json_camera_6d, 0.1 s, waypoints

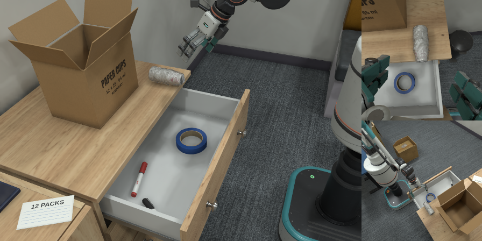R 43 -224 1079, -44 55 71, 62 -39 69, 120. Camera 1538, -4 -76 -65
{"arm": {"position": [0.043, -0.224, 1.079], "rotation": [-0.654, -0.737, 0.171, 0.616, -0.388, 0.686], "gripper": 0.120}}

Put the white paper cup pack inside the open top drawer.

{"arm": {"position": [0.035, -0.224, 1.089], "rotation": [-0.669, -0.739, 0.081, 0.570, -0.439, 0.695], "gripper": 0.120}}
